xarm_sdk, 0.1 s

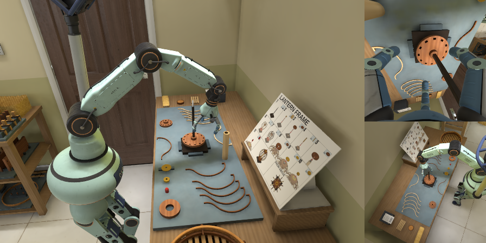R 520 168 167, -22 13 -97, -85 47 26, 110, tips 0 -65 146, 54 31 146, -54 31 146. Base. Camera 377 -892 851, 2 86 -52, 100 -6 -5
arm.set_servo_cartesian([520.3, 168.1, 166.7, 165.0, 0.6, -119.1])
arm.set_gripper_position(659)
arm.move_thumb(0.0, -65.1, 146.4)
arm.move_index(53.6, 31.1, 146.3)
arm.move_middle(-53.7, 31.2, 146.4)
base.move(0.0, 0.0, 0.0)

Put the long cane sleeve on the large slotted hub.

arm.set_servo_cartesian([527.6, 160.7, 185.6, 167.0, 0.8, -118.6])
arm.set_gripper_position(556)
arm.move_thumb(0.0, -59.1, 146.4)
arm.move_index(42.6, 25.1, 146.3)
arm.move_middle(-42.7, 25.2, 146.4)
base.move(-0.2, -0.1, 0.0)
